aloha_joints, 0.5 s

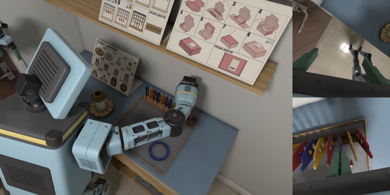R joints 106 61 -93 61 -89 84 20, 535 -564 150, 0 0 -100, -36 -93 0, 3. L joints 167 66 -114 100 -63 116 -145, 377 414 463, 0 1 -100, 0 -100 -1, 110. Torso joints 462. Base. Camera -287 -538 1157, 63 17 -76, 26 -97 0
[2.915, 1.158, -1.987, 1.743, -1.099, 2.018, -2.532, 1.00, 1.852, 1.070, -1.619, 1.056, -1.548, 1.469, 0.356, 0.02, 0.462, 0.000, 0.000, 0.000]

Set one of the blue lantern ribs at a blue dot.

[2.916, 1.159, -1.986, 1.744, -1.099, 2.018, -2.532, 1.00, 1.959, 1.128, -1.585, 1.168, -1.565, 1.605, 0.410, 0.00, 0.462, 0.000, 0.000, 0.000]
